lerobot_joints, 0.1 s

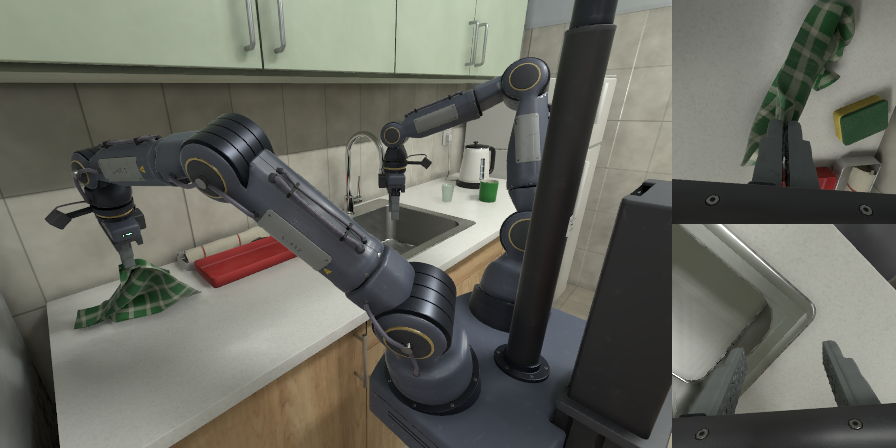R joints -11 18 7 101 -23 70 -21, 424 -160 162, 0 0 -100, -74 67 0, 60. L joints 28 35 6 52 -15 69 -108, 590 501 172, 31 0 -95, 95 11 30, 2. Torso joints 543. Base. Camera -188 544 480, 73 -58 -36, -63 -77 -4
{"right_j1.pos": -10.8, "right_j2.pos": 17.7, "right_j3.pos": 7.1, "right_j4.pos": 100.5, "right_j5.pos": -22.8, "right_j6.pos": 69.9, "right_j7.pos": -20.9, "right_grip.pos": 54, "left_j1.pos": 27.9, "left_j2.pos": 35.1, "left_j3.pos": 6.5, "left_j4.pos": 52.2, "left_j5.pos": -14.9, "left_j6.pos": 68.5, "left_j7.pos": -107.6, "left_grip.pos": 2, "t1.pos": 543.5, "forward.pos": 0.0, "left.pos": 0.0, "turn_left.pos": 0.0}

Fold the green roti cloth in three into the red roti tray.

{"right_j1.pos": -10.8, "right_j2.pos": 17.7, "right_j3.pos": 7.1, "right_j4.pos": 100.5, "right_j5.pos": -22.8, "right_j6.pos": 69.9, "right_j7.pos": -20.9, "right_grip.pos": 54, "left_j1.pos": 29.4, "left_j2.pos": 26.7, "left_j3.pos": 8.0, "left_j4.pos": 59.4, "left_j5.pos": -11.8, "left_j6.pos": 62.0, "left_j7.pos": -105.3, "left_grip.pos": 1, "t1.pos": 543.5, "forward.pos": 0.0, "left.pos": 0.0, "turn_left.pos": 0.0}
